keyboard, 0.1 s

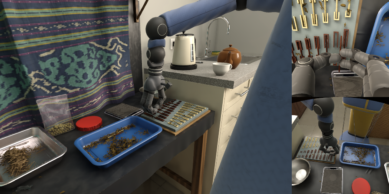R 26 331 730, -5 100 5, -71 0 -71, 0, tips 0 -11 159, 15 8 161, -15 8 161. Base. Camera 385, -1 34 94, 100 4 0

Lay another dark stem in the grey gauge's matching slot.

-
